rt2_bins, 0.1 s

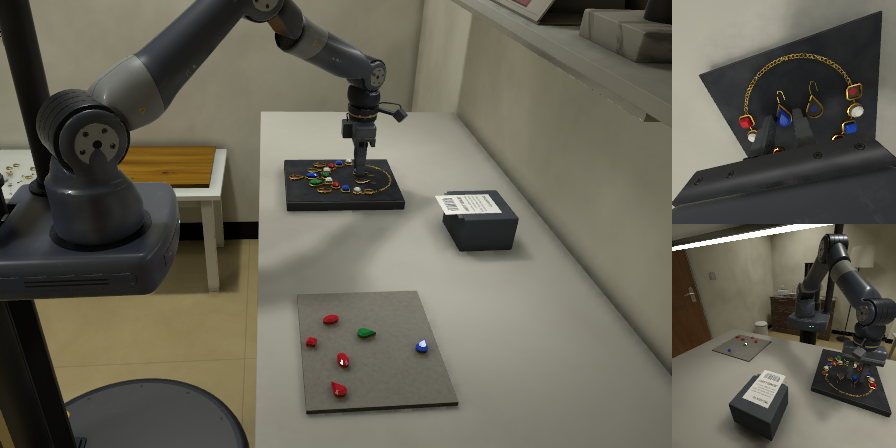R 564 319 865, 0 1 -100, -2 -100 -1, 27. Base. Camera 335 -870 1428, 13 85 -51, 99 -12 4

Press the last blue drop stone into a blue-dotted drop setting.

0 128 128 128 128 128 128 192 128 128 128
